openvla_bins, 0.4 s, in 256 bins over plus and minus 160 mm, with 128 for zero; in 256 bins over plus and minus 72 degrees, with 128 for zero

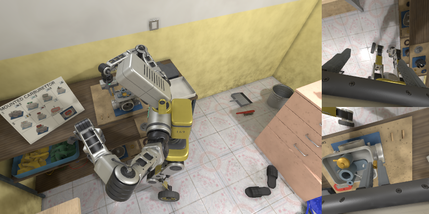R -342 -97 1207, 1 65 76, -93 29 -23, 11. L -302 217 844, 1 65 76, 5 -76 64, 110. Base. Camera 1057, -1 -65 -76

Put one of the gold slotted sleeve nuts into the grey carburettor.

150 120 148 128 147 151 0 128 128 128 128 128 128 255 128 128 128
